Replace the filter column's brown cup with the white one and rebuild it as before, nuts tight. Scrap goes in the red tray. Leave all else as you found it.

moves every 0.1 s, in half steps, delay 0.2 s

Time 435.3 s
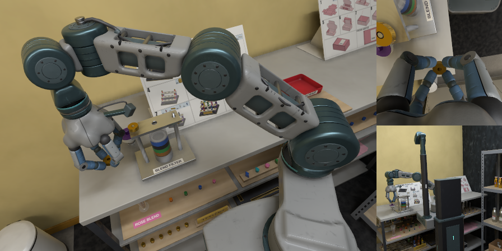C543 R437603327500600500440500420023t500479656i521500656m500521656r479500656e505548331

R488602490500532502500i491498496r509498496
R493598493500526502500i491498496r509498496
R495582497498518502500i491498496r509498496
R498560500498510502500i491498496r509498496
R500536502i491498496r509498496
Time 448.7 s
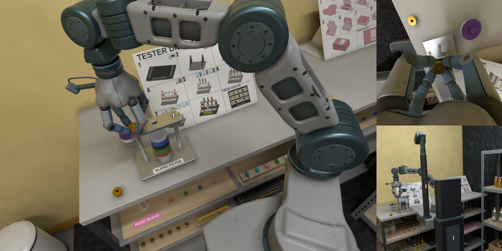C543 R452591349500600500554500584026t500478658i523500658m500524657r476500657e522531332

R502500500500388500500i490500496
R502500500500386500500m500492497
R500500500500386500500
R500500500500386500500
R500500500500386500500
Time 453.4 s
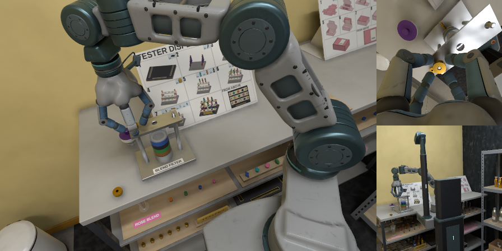C543 R452590349500600500523500403037t500472657i528500658m500528657r472500657e523531332

R500502500500614500500e500498500
R500502500500612500500
R500502500500612500500e500500500
R500502500498614500500
R500502500498614500500e501506504
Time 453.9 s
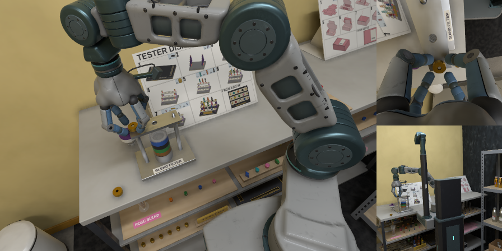C543 R452590349500600501428500431037t500472657i528500658m500528657r472500657e522531332

R500502500500614500500e497514494
R500502500500612500500
R500504498500612500500
R500504500500614500500
R502504500500614500500
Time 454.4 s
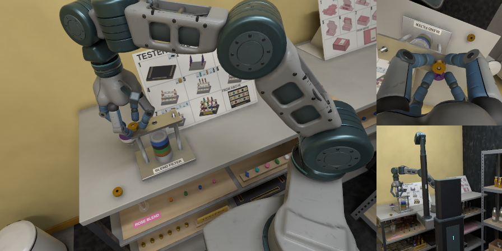C543 R452590349500600500404500528037t500472657i528500658m500528657r472500657e521534331

R502504500500612500500
R500504500500612500500
R500504500500612500500
R500504500500612500500
R502504500500612500500
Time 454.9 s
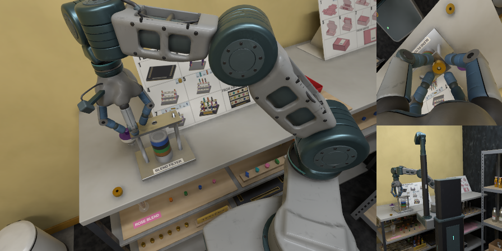C543 R452590349500600500476500597037t500472657i528500658m500528657r472500657e516535329

R502506500500608500500t500505500i494500500m500494500r506500500
R500506500502592498500t500503500i498500499m500498499r502500499
R500504500502570498500t500504499i493500498m500493498r506500498
R500504498500538500500t500504500i495500500m500496500r504500500
R502504500500508500500i497500501m500497501r503500501
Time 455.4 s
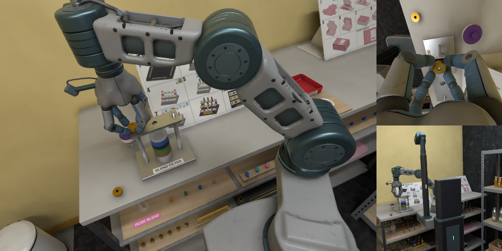C543 R452591349500600500560500580030t500475657i525500657m500525657r476500656e511535328

R502504500500474500500t500503501i497500501m500503501r497500501
R500504500500446500500t500501500i498500500m500499500r501500500
R502502500500416500500t500503498i494500497m500493497r507500497
R502502500500396500500t500506496i490500494m500488495r511500495
R500502500500388500500t500507496i488500494m500489495r511500495
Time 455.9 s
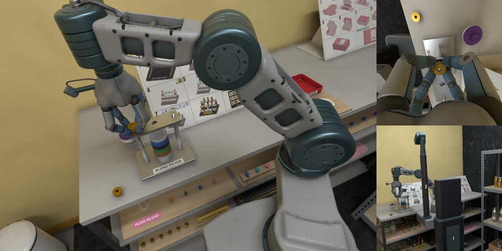C543 R452591349500600500533500594024t500479657i521500658m500523657r478500657e513536328

R500500500500388500500t500506497
R500500500500388500500i490500495
R500500500500388502500
R500500500498386502500
R500500502498386500500
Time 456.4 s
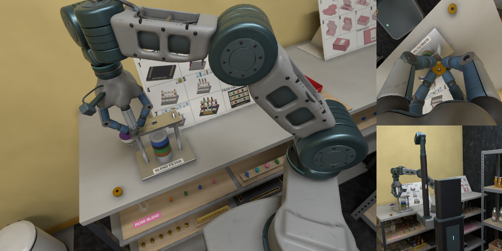C543 R452591349500600501436500577022t500480656i520500656m500521657r479500657e519535329

R500500500500388500500
R500500500500388500500
R500500500500388500500
R498500500500388500500
R498500500500388500500
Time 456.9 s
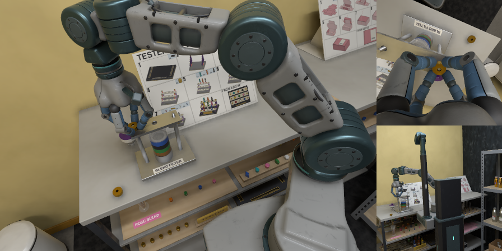C543 R453591349500600500401500483022t500480656i520500656m500521656r479500656e522534332

R500500500500386500500
R500500500500386500500
R500500500500388500500
R500500500500388500500
R500500498500388500500
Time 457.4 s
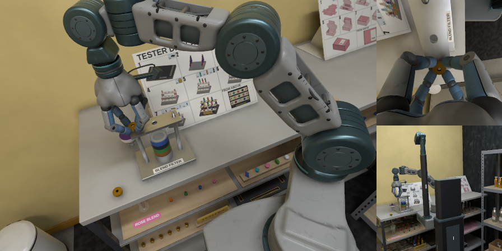C543 R452591349500600500465500406022t500480656i520500657m500521656r479500656e521536336

R500500498498388500500i489499495m501491496r509499496
R500500498498390500500
R500502498500406500500
R500500498500430500500t500504498i491499496m501493497r507499497
R500500498500462500500t500501499i497500499m500498499r502500499e500494500
